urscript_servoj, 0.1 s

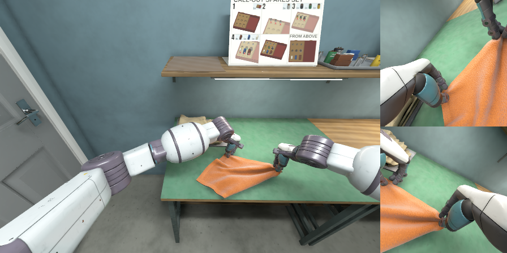R joints 83 76 -74 120 38 -67 76, 650 -415 846, -1 0 -100, 93 -36 0, 0, tips 20 45 154, 29 66 156, 5 64 155. L joints 89 10 -75 81 44 -62 28, 770 -220 802, -2 2 -100, -75 66 3, 11, tips 22 -42 153, 30 -73 155, 6 -73 155. Torso joints 435. Base. Head 0 37. Camera 224 0 1403, 80 0 -60, 0 -100 0
servoj([1.4492, 1.3283, -1.2830, 2.0920, 0.6659, -1.1669, 1.3266]) # right
rq_move(255) # right
set_thumb([0.020, 0.045, 0.154]) # right
set_index([0.029, 0.066, 0.156]) # right
set_middle([0.005, 0.064, 0.155]) # right
servoj([1.5456, 0.1706, -1.3056, 1.4119, 0.7727, -1.0906, 0.4941]) # left
rq_move(231) # left
set_thumb([0.022, -0.042, 0.153]) # left
set_index([0.030, -0.073, 0.155]) # left
set_middle([0.006, -0.073, 0.155]) # left
set_torso([0.435])
set_base([0.000, 0.000, 0.0000])
set_head([0.0003, 0.6477])

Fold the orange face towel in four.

set_thumb([0.024, 0.070, 0.145]) # right
set_index([0.029, 0.047, 0.148]) # right
set_middle([0.006, 0.056, 0.151]) # right
servoj([1.5428, 0.1752, -1.3058, 1.4208, 0.7703, -1.0937, 0.4981]) # left
rq_move(252) # left
set_thumb([0.022, -0.046, 0.153]) # left
set_index([0.030, -0.066, 0.154]) # left
set_middle([0.006, -0.067, 0.154]) # left
set_base([0.000, 0.000, 0.0005])
